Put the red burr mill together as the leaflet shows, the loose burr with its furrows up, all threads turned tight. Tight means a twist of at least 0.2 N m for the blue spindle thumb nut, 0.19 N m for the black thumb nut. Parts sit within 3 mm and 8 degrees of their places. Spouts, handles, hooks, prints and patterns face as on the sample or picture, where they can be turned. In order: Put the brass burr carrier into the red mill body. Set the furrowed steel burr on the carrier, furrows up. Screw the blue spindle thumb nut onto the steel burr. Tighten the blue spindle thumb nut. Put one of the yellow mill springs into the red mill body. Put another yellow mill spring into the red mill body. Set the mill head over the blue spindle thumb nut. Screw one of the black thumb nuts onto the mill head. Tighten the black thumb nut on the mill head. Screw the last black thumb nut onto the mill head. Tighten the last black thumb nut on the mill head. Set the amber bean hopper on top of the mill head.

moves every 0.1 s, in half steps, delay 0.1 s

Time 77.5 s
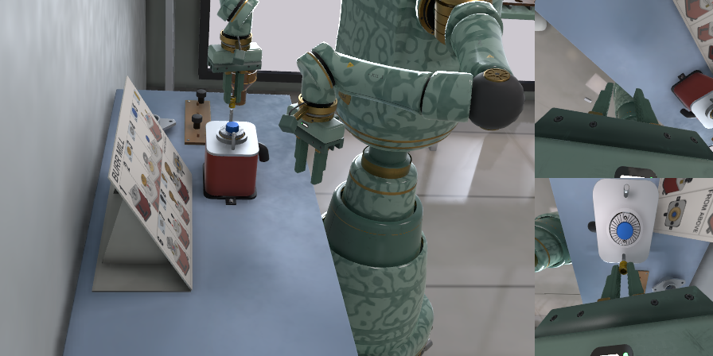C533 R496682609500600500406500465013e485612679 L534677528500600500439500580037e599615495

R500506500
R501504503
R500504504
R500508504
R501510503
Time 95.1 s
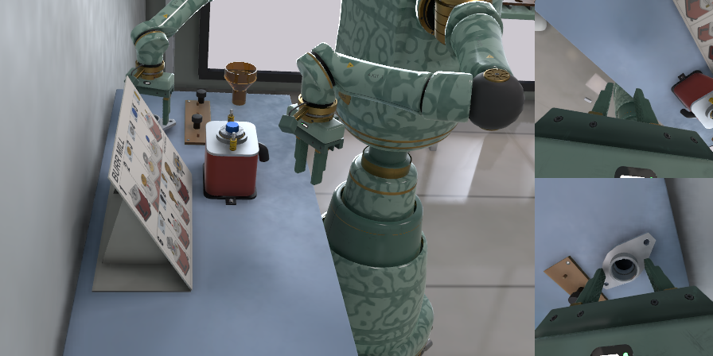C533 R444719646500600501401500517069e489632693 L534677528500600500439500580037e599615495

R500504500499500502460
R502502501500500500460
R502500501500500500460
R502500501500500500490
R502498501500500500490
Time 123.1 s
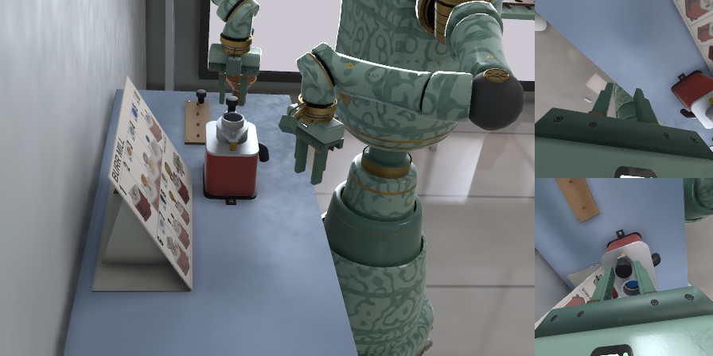C533 R496683608500600500600500500035e489633680 L534677528500600500439500580037e599615495

R500498500500382500500
R502500501500376500500
R501500503500376500500
R501498503500376500500
R500498500500378500500
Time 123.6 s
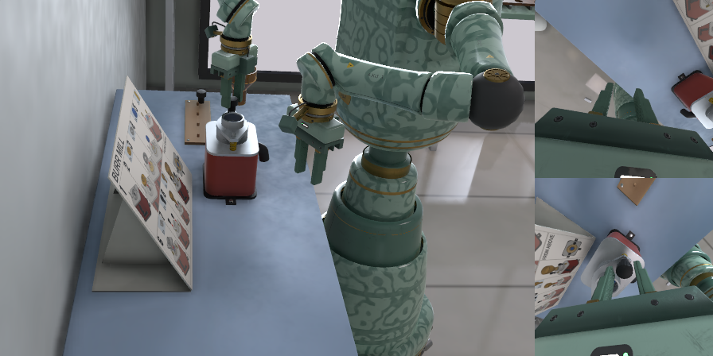C533 R496683608500600500548500588035e487624680 L534677528500600500439500580037e599615495

R503498499500378500500
R502498501500376500500
R500498500500376500500e498474496
R500500500500378500500
R500500500500378500500
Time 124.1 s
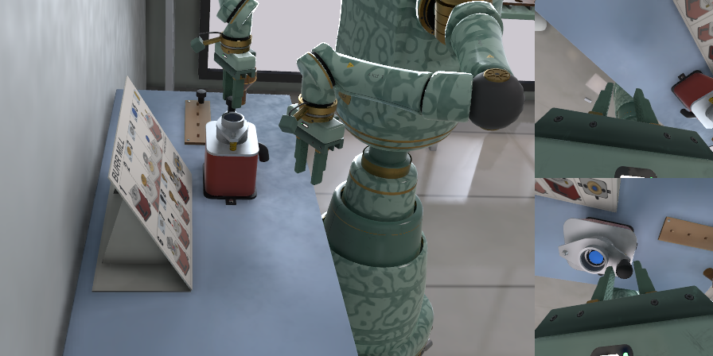C533 R496683608500600500442500581035e486616679 L534677528500600500439500580037e599615495

R500498500499376502500
R502498501499376502500
R502498501502376501500
R502498501502376501500
R500500500500378500500
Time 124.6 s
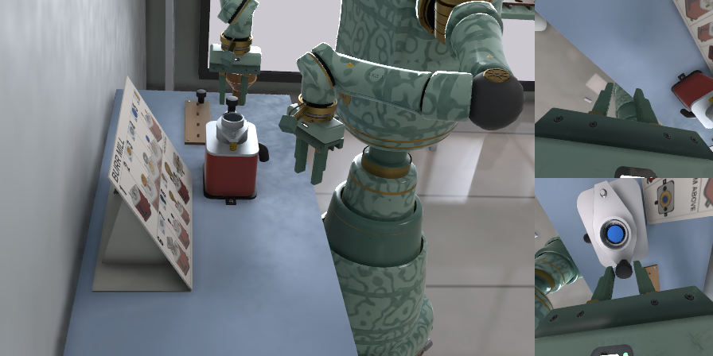C533 R496683608500600500402500483035e486608677 L534677528500600500439500580037e599615495

R502500501501378498500
R502498501501378498500
R500498500500376500500
R500500500500376500500
R500500500500376500500
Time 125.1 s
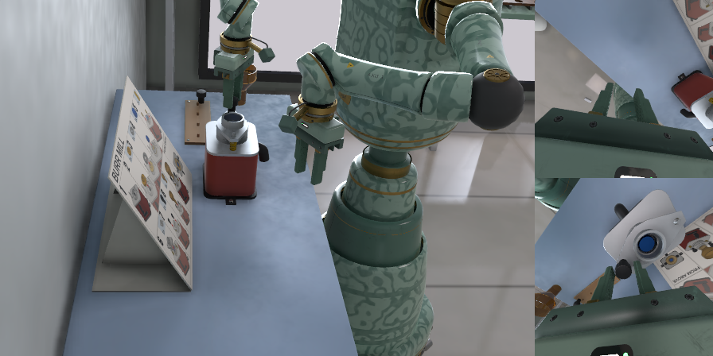C533 R496683608500600500473500404035e486601675 L534677528500600500439500580037e599615495

R500498500500378500500
R501498503502386501500
R502498501502426501500
R502500501500470500500
hold
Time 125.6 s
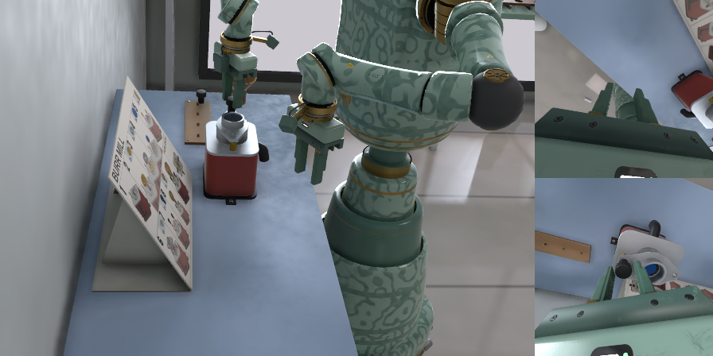C533 R496683608500600500557500418035e487597673 L534677528500600500439500580037e599615495

hold
R500498500500552500484
R500498500500600500500
R502500501500622500500
R502500501500624500500e494528513
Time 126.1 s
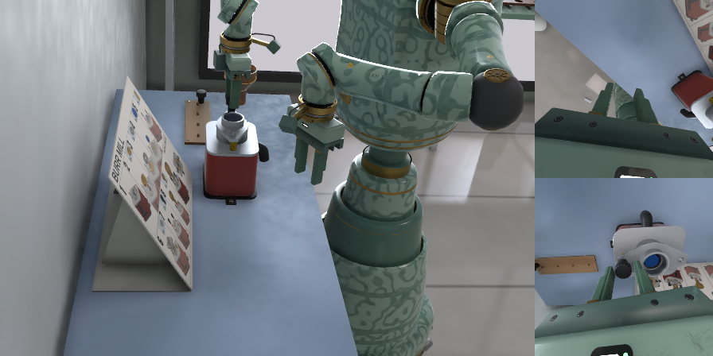C533 R496683608500600500504500400035e487599674 L534677528500600500439500580037e599615495

R500500500498624499500
R500500500499624502500
R498500499499622502500
R500500500497622501500
R500500500497624501500
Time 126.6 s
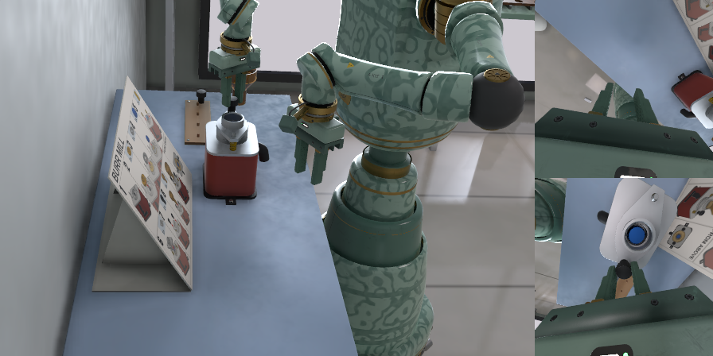C533 R496683608500600501418501443026e486605676 L534677528500600500439500580037e599615495

R500500500499624502504
R500500500499624502500
R500500500499624502500
R500500500499624502500
R500500500499622502500
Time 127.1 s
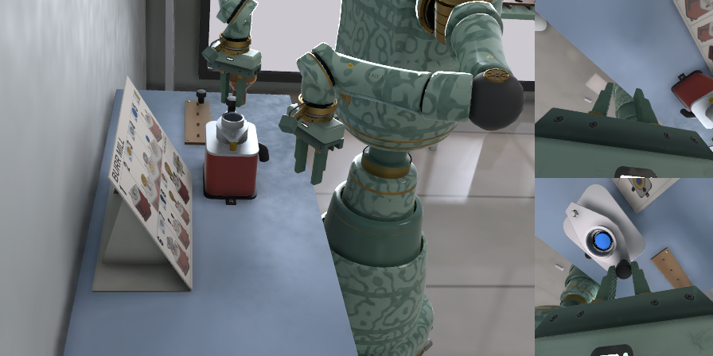C533 R496683608501600500413500550026e485611678 L534677528500600500439500580037e599615495

R500500500499622502500
R500500500499624502500
R501500498499624502500
R501500498500624500500
R501500498500624500500
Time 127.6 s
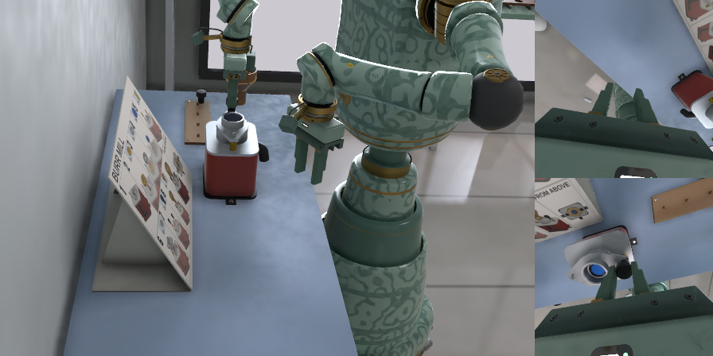C533 R496683608500600500507500600026e486619679 L534677528500600500439500580037e599615495

R501500498500622500500
R501500498498622499500
R501500498498624499500
R501500498498624499500e512544500
R499500497497614501510
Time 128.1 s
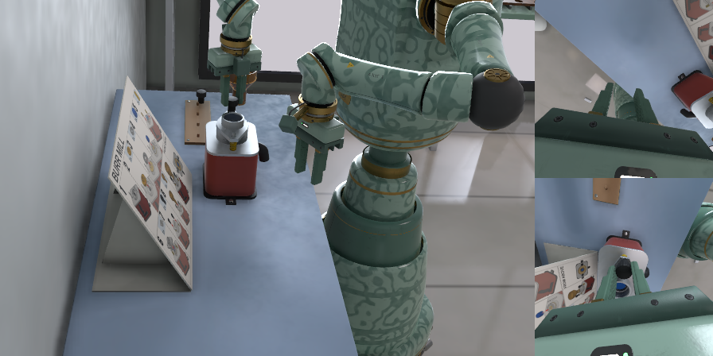C533 R496683609500600501593500537026e488628680 L534677528500600500439500580037e599615495

R499500497497574501509
R501500498
R503500499500504500500
R502498501500492500500
R502498501500450500500
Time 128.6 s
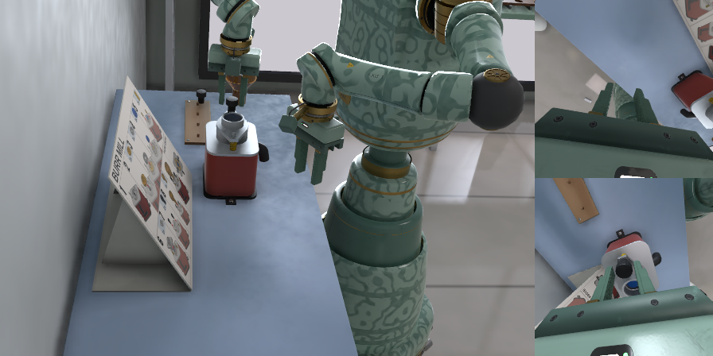C533 R496683608500600500600500494035e489634680 L534677528500600500439500580037e599615495

R500500500500404500500
R500500500500380500500
R500498500500376500500
R502498501502376501500
R502498501502376501500
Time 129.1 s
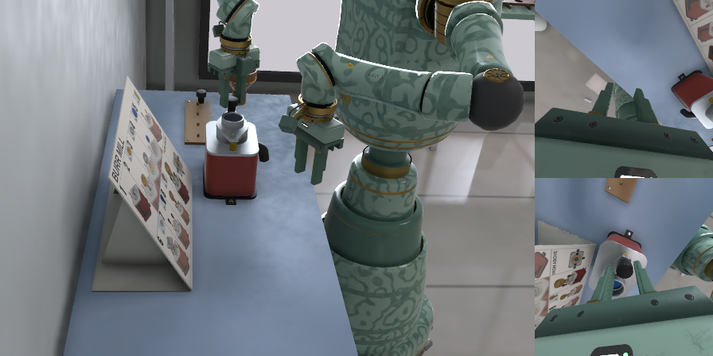C533 R496683608500600500557500582035e487624680 L534677528500600500439500580037e599615495

R502498501500378500500
R502500501500378500500
R500500500500378500500
R500498500500376500500
R500498500500376500500
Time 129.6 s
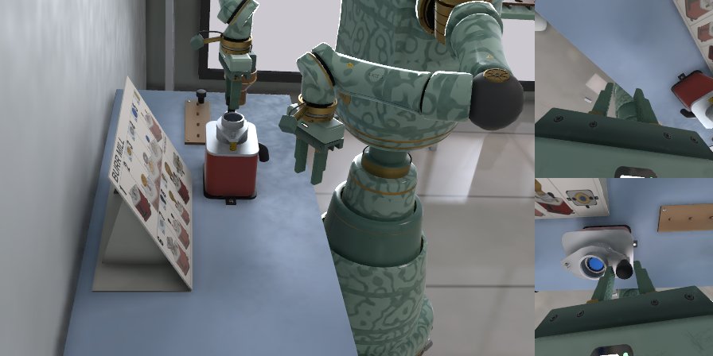C533 R496683608500600500462500592035e486617679 L534677528500600500439500580037e599615495

R502498501500376500500
R502498501500378500500
R502498501500378500500
R502500501502376501500
R500500500502376501500e501480494
